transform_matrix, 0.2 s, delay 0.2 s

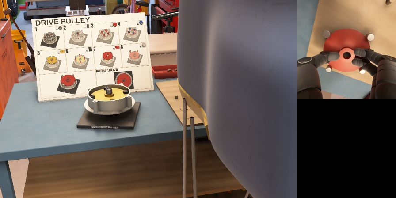R 685 -329 31, -1 0 -100, -30 95 0, 34, tips 0 -30 158, 15 28 160, -15 26 160. Camera -428 410 534, 87 -26 -42, -30 -95 -2
matrix: -0.953 -0.301 -0.009 0.685 -0.301 0.954 -0.004 -0.329 0.009 -0.001 -1.000 0.031; gripper: 0.034; thumb: 0.000 -0.030 0.158; index: 0.015 0.028 0.160; middle: -0.015 0.026 0.160

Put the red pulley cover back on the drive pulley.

matrix: -0.953 -0.301 -0.008 0.683 -0.301 0.953 -0.005 -0.325 0.009 -0.002 -1.000 0.068; gripper: 0.019; thumb: 0.000 -0.018 0.153; index: 0.015 0.016 0.156; middle: -0.015 0.016 0.155
